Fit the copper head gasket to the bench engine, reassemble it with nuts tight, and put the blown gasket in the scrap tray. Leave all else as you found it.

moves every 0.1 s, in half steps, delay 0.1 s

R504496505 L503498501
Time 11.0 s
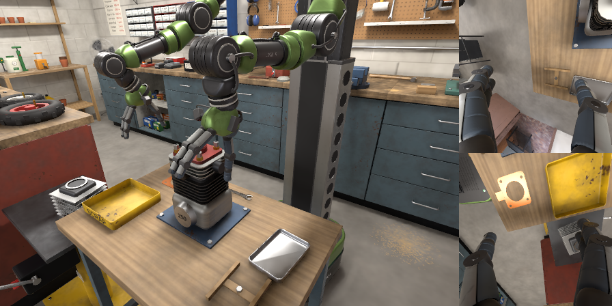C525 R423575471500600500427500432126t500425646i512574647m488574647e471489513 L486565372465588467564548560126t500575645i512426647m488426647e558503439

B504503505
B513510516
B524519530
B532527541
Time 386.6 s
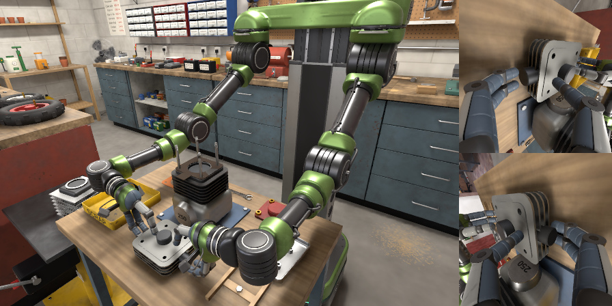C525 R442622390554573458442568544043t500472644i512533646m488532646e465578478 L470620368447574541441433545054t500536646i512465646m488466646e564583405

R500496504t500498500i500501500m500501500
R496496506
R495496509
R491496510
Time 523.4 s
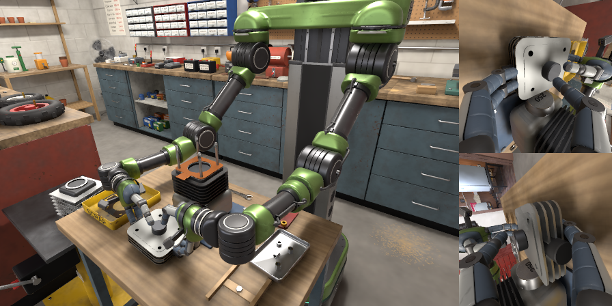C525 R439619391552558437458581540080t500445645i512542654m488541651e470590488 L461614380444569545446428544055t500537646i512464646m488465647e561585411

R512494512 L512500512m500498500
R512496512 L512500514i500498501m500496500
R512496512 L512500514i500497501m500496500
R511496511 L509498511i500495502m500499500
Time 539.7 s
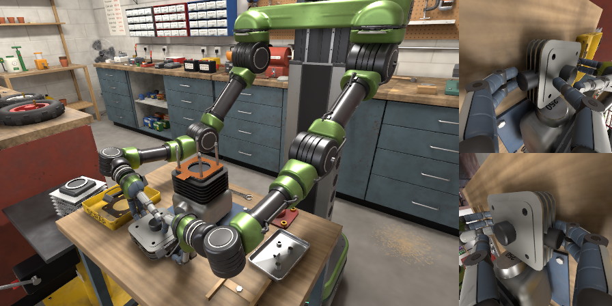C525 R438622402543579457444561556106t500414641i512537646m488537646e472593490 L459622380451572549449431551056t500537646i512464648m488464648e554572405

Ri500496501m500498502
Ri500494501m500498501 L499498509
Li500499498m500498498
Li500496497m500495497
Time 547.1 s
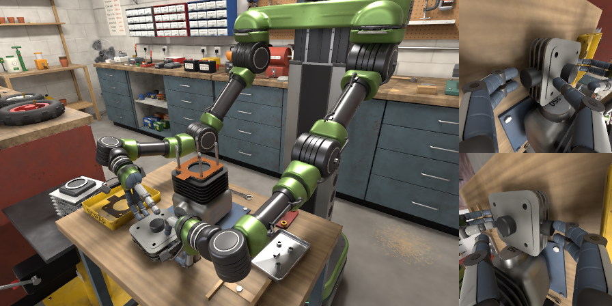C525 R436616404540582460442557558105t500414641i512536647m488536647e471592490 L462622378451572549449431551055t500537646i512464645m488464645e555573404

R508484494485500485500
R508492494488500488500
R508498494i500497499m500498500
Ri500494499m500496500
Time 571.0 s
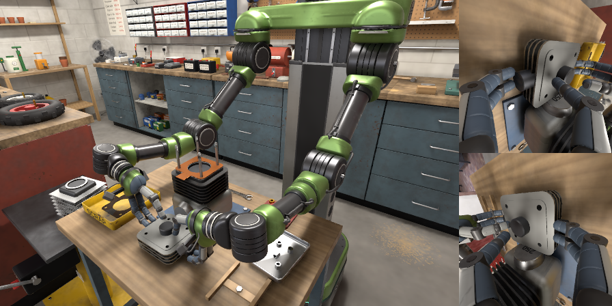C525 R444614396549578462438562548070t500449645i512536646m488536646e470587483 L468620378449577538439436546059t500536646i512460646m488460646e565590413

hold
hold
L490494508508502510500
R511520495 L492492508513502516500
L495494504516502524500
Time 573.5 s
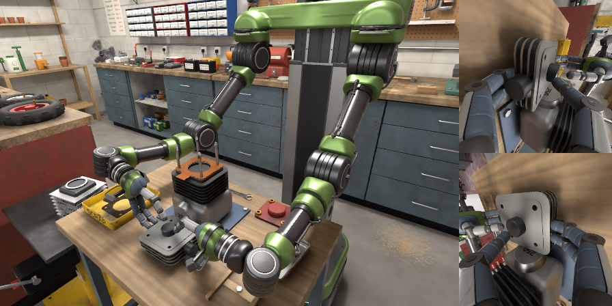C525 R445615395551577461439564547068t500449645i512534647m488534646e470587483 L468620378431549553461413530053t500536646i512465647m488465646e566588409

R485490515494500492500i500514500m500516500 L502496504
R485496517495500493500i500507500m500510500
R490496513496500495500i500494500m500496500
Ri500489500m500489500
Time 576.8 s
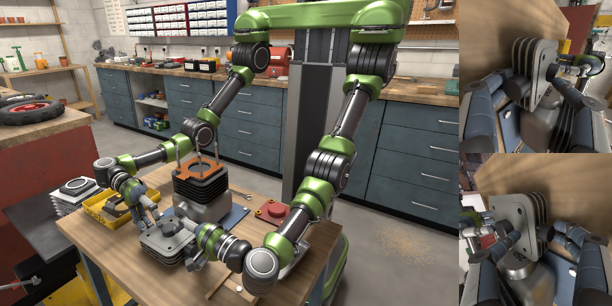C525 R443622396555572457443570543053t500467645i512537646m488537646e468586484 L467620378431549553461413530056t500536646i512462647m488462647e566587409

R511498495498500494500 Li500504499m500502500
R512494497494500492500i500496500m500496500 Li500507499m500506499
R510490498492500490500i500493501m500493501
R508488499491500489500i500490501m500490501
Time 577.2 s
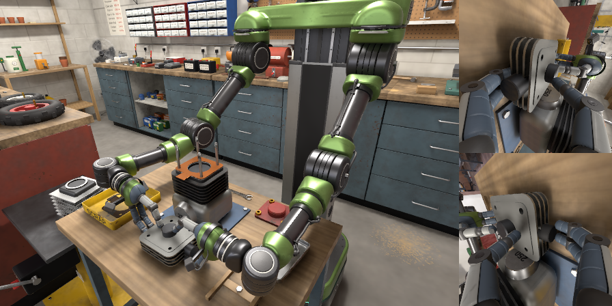C525 R444621396556571457444571543055t500467645i512539646m488540646e468586484 L467620378431549553461413530057t500536646i512461646m488461647e566587409

R506488500491500489500i500488500m500487500
Ri500485499m500485499
Ri500483498m500483498
hold
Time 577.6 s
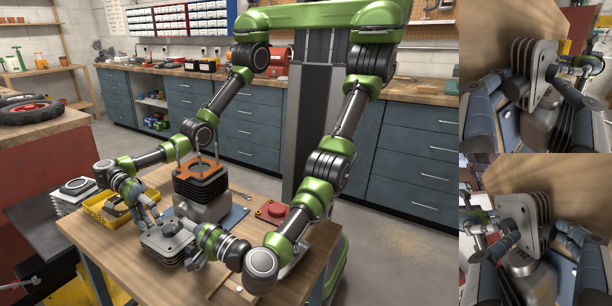C525 R444621396559566454448575541056t500467645i512540648m488540648e467585484 L467620378431550552460413530056t500536646i512462646m488462646e566588409

R511490495497498497500
R511492495
hold
hold
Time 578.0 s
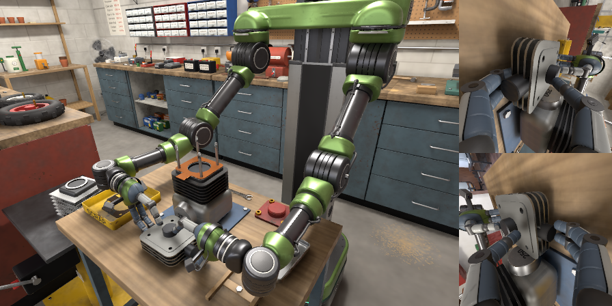C525 R443620396560566454448576540054t500467645i512538647m488538647e467585484 L467620378431550552460413530056t500536646i512462646m488462646e566588409

hold
R509490496493500494500
R509488496491500489500
R509488496487500484500
R510490498485500480500 L498500510
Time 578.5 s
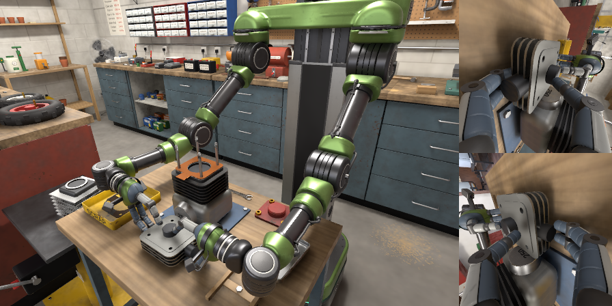C525 R443620396561564453450577539053t500467645i512537647m488538647e467585484 L467620378431550552461413530056t500536646i512462646m488462646e566588409

R512492497483500481500 Li500502501m500503501
R511492495484500483500 Li500504502m500505501
R513494495488500486500 Li500507502m500507501
R517496493491498489500 L498500510i500509502m500510501
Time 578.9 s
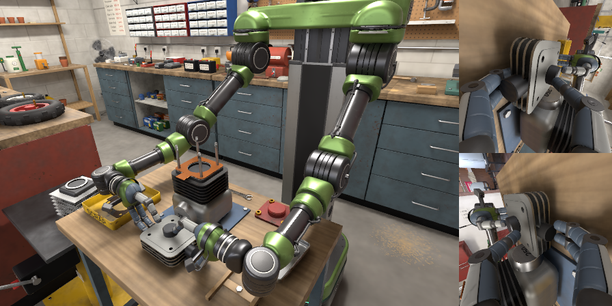C525 R443619396566554449457584533053t500467645i512537647m488538647e464582484 L467620378431550552460413531057t500536646i512461646m488461647e566588409

R513496495i500502499m500501499 L500500506i500511501m500511500
R509494496i500505499m500504499 L504498505i500511499m500511499
R512494497i500505498m500504498 L502496506
Ri500501499m500500499
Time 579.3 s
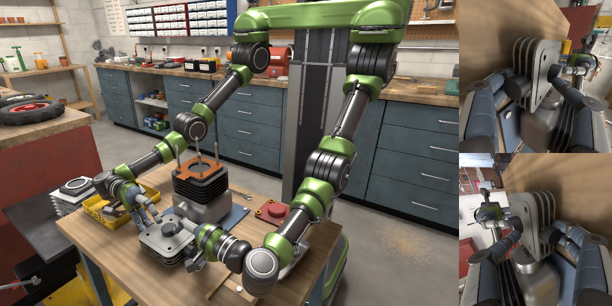C525 R444620395569550448461587530054t500467645i512538647m488538647e463579482 L467620378431550552461413530054t500536646i512464648m488465648e566588409

Ri500498499m500496499
R507498501497500499500i500494501m500492500
hold
R507498501
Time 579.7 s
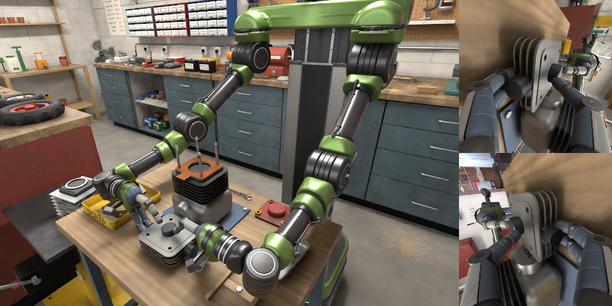C525 R444619395569550448461587530055t500467645i512539646m488539646e463579482 L467620378431549553461413530053t500536646i512465648m488466648e566588409

hold
hold
hold
Lt500486500i500497497m500496498
Li500494497m500495497
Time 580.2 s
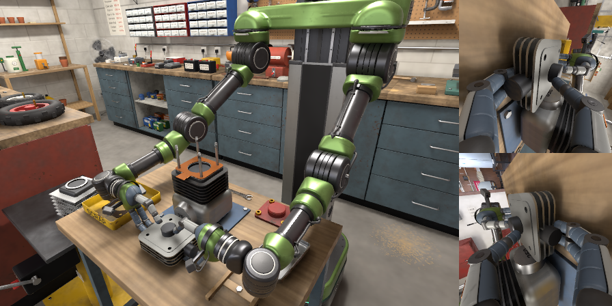C525 R444620395569550447461587531053t500467645i512537647m488537646e463579482 L467620378431549552461413530053t500536646i512465648m488466648e566588409

Lt500486500i500494497m500494497
Lt500490500i500497498
Li500501499m500501500
Li500506500m500504501
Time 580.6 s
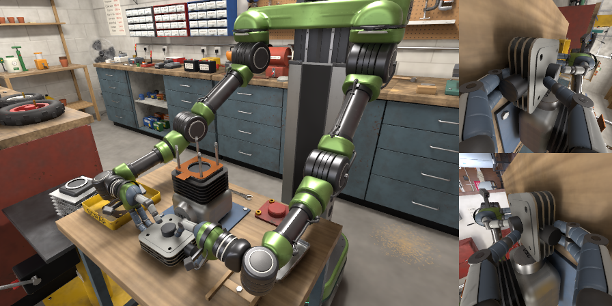C525 R444620395569550447461587530053t500467645i512537647m488537646e462578482 L466619379431549553462413530042t500519646i512460645m488460645e566587409

Li500509502m500507503
hold
Lt500498499i500504501m500504501
Lt500496498i500505500m500504499
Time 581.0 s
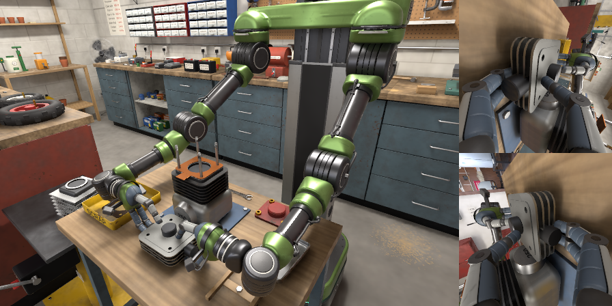C525 R444620395569550447461587530053t500467645i512538647m488537646e462578482 L467620378431549553461413530038t500518646i512462647m488463648e566587409

Lt500494497i500506499m500505498
Lt500493497i500507498m500504498
Lt500492497m500505498
Lt500492497i500507498m500506498
Rt500512501i500500499m500500501
Ri500497500m500497501
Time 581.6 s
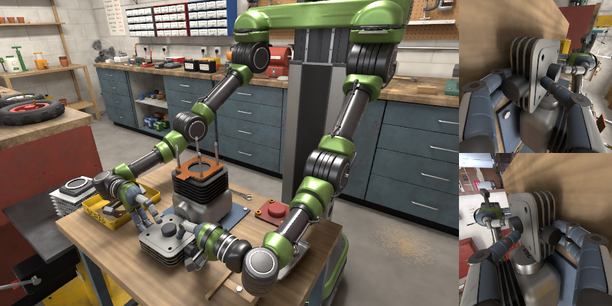C525 R444620395569550447461587530053t500467645i512538647m488537646e463578482 L467620378430549553461413530036t500516645i512462647m488463646e566587409

Rt500512501i500495500m500495501
Rt500512499i500493499m500492499
Ri500491499m500490499
Ri500489498m500489498
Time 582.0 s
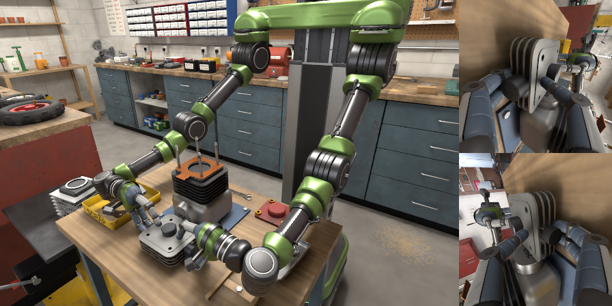C525 R444620395569550447461587530039t500482646i512538647m488538647e462578482 L467620378431549553461413530036t500515645i512462646m488462646e566587409

Rt500505499i500489498m500489498
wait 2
Ri500499500m500499500
Rt500508497m500498499
Rt500510497i500497500m500497499
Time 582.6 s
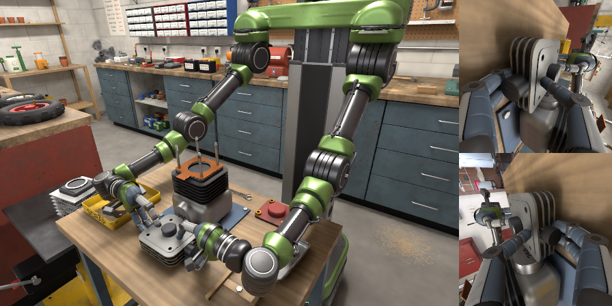C525 R444620395569549447461587530036t500486646i512538647m488538647e462578482 L467620378431549553461413530036t500515645i512462646m488462646e566588409

Rt500510497i500494500m500494499
Rt500510497i500490499m500490498
R507496501t500508497i500487499m500487498 L503496501
R506488500500500500500 L503490501501500502500
R506478500501500502500 L502482499502500504500
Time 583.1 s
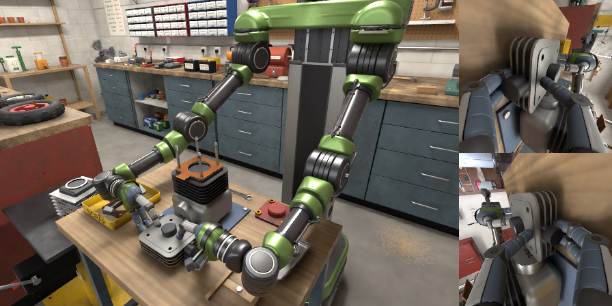C525 R444619395569549447461587530034t500488646i512539647m488539647e463578482 L467620378431549553461413530036t500515645i512462646m488462646e566587409

R506466498500500504500 L501472497502500506500
R503458497 L500464496
R501454497 L498458496
R500454500 L498456496
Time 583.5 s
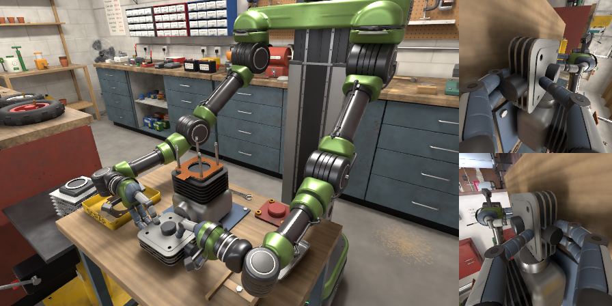C525 R444616394568550447460586530034t500489645i512540647m488540647e465582483 L467617377430547553463412529036t500514644i512460646m488460646e566588409

R500466500 L499466498
R503478501
Rt500498500i500495499m500495500
R505492502501500502500t500496501i500492499m500492500
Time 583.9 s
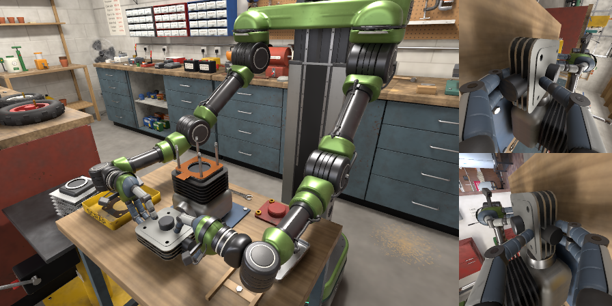C525 R444611394568550447460586530033t500489645i512540647m488540647e465582483 L466613377429546553464411529036t500514644i512460646m488460646e566587409

Rt500495501i500489498m500489499
Ri500487498m500485498
Rt500500499i500485498m500484498
R500484500t500503499i500484497m500484497 L499486503
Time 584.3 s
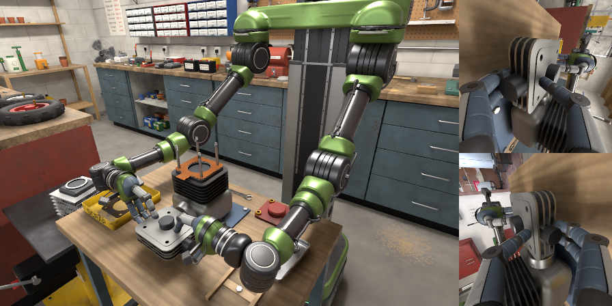C525 R444611394568551447459586530036t500484646i512537647m488537647e465583483 L466612377429546553464411529036t500514644i512460646m488460646e566587409

R497468497498500501500 L496470500
R493452494 L490452498497500499500
R491440493497500499500t500506499i500501500m500501500 L488440496
R491432493497500499500t500509499i500501501m500502500 L487434495496500500500
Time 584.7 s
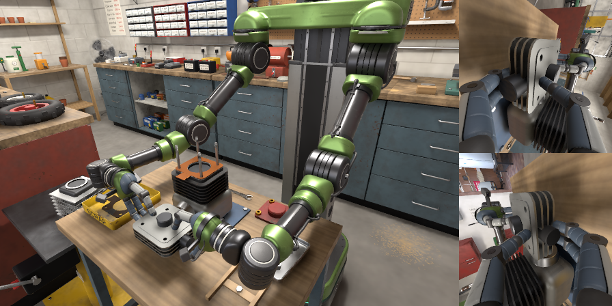C525 R443608393568551447459586530034t500484646i512536646m488535647e465582483 L465608376429546553464411529036t500513644i512460646m488460646e566587408

R488426492t500511498i500500501 L485428495
R486422493t500509498i500493500m500494499 L484422494
R485418495t500504498i500486499m500487499 L485416495
R488414498t500500498i500483498m500483498 L488414496
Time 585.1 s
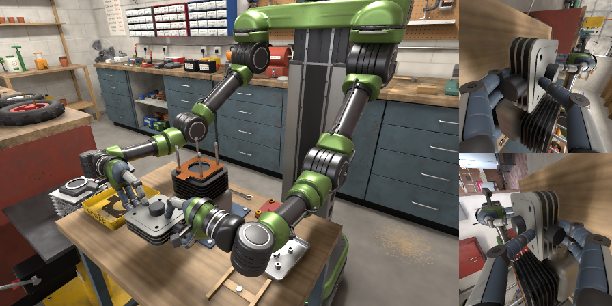C525 R440597391568550447460587529035t500492645i512543647m488543647e463579482 L462598375429547553464412530036t500513644i512460646m488460646e564584407

R492410501 L494410500
R496408502 L497408503
R499406503 L498408505
R502406506 L499408509
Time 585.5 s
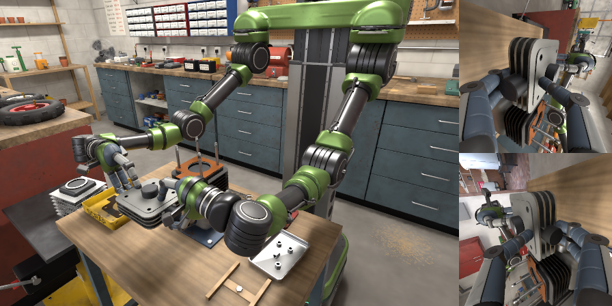C525 R438583391568550447460587529034t500488645i512539647m488539647e461576481 L461584374429547553464412530036t500513644i512460646m488460646e562582406

R505406511 L503408512
R510408518 L508410518
R515410524 L513412527
R522414532 L519416535
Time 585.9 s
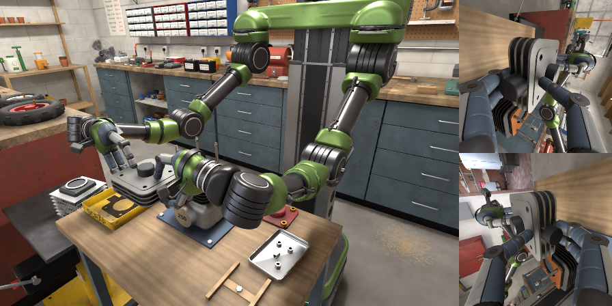C525 R438569392568550447459587529034t500488645i512539647m488539647e460574481 L461570376429547553464412530036t500513644i512459646m488460646e561580405

R527418539 L526420541
R534424544 L531428548
R539434553 L536436554
R547448561 L543452562
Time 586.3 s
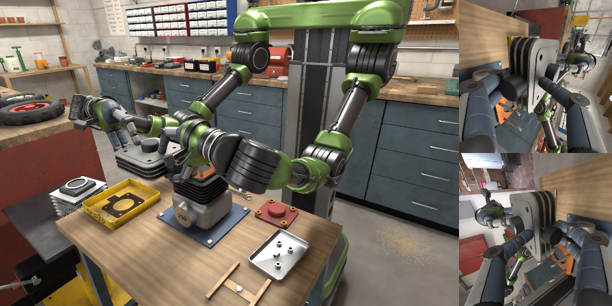C525 R442557398568550446459586529034t500488645i512539647m488539647e460577482 L464558382429547553464412530036t500513644i512459646m488460646e562582407

R551464565 L548466567
R555476570 L552480572
R556486572 L554490573
R558492571 L555496575
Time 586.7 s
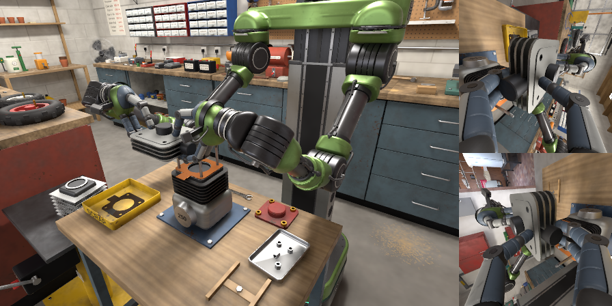C525 R449552409568550446459586530034t500488645i512539647m488539647e463583487 L471552392429547552464412530036t500513644i512459646m488460646e565588411

R558496571 L555498575
R557496569 L554498573
R555496570 L552498572
R550496562 L546500563
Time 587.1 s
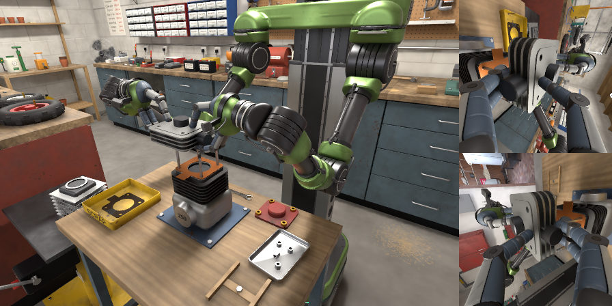C525 R457551420568550446459586529034t500488645i512539647m488539647e468592493 L480552404429547552464412530036t500512644i512459646m488460646e569596418

R541496550 L539500553
R530496535 L528500536
L516498522
hold
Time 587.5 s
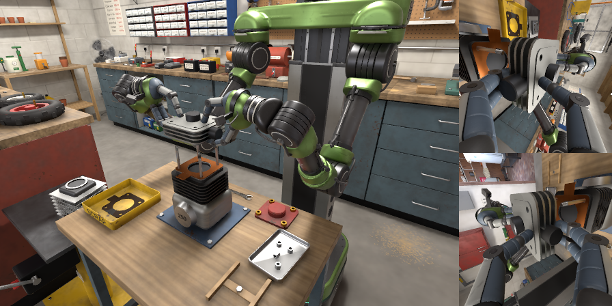C525 R463551428568550446459586529034t500488645i512539647m488539647e471597498 L485552412429547552464412530036t500512644i512459646m488460646e573601423

hold
hold
R506506500 L503508501499500498500
R506516500 L503518501
R506524498499500498500 L502526499
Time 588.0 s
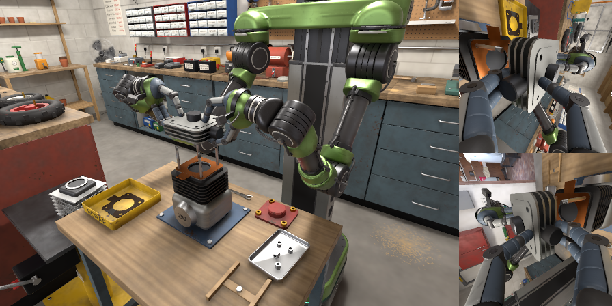C525 R463552429568550446459587529034t500488645i512539647m488539647e472597498 L486552412429547553464412530036t500512644i512459646m488460646e574602423

R504524498 L502526499501500497500
R504520498 L500522500
R504514498 L501518502
R504508498 L501510502
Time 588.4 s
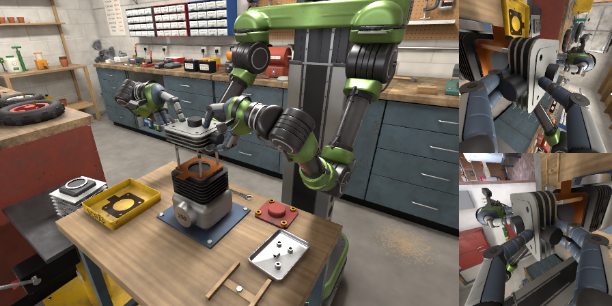C525 R463556429568549446460587529034t500488645i512539647m488539647e474599500 L486556412429547553464412530036t500512644i512459646m488460646e575603425

hold
hold
hold
R504498500 L501502502
R504500500 L501504502
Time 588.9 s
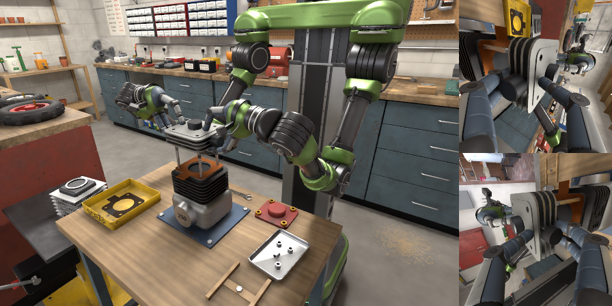C525 R463557429568549446460587529034t500488645i512539647m488539647e475600500 L486558412430547553463412530036t500512644i512459646m488460646e576604425

R504502500 L501506502
R504504500 L503506501
R504504500 L503506501
R504504500 L503508501
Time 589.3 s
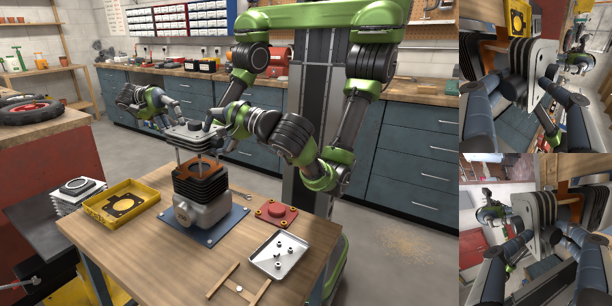C525 R463558429568549446460587529034t500488645i512539647m488539647e475600500 L486559412430547553463412530036t500512644i512459646m488460646e576604426

R504504498 L501508502
R504506498 L501508502
hold
hold
